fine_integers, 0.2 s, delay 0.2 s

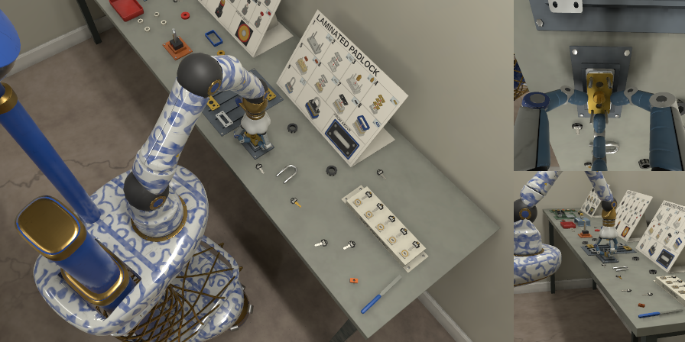R 465 -29 23, -1 -2 -100, 71 -70 0, 33, tips 0 -26 133, 22 13 133, -19 11 132. Base. Camera -172 -545 1285, 38 31 -87, 62 -78 0
46469,-2923,2271,28858,12120,-235,3327,0,-2610,13255,2162,1319,13292,-1935,1142,13154,0,0,0

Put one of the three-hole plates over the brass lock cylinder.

46416,-2851,2104,28846,12130,-216,3702,0,-2813,13247,2355,1445,13272,-2147,1259,13147,0,6,5
